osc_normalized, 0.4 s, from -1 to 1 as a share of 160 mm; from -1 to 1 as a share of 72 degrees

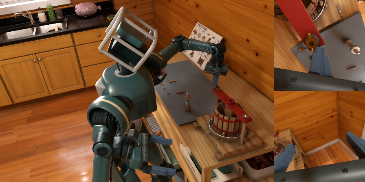R 352 -330 439, 87 39 -31, 41 -91 0, 110. L 356 384 271, 0 0 -100, -100 0 0, 0. Base. Camera 550 -823 1047, -42 72 -55, 89 44 -10

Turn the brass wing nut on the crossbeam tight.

[0.000, 0.000, 0.000, 0.000, 0.000, 0.000, -1.00, 0.221, -0.048, 0.001, 0.002, -0.002, 0.342, 1.00, 0.000, 0.000, 0.000]
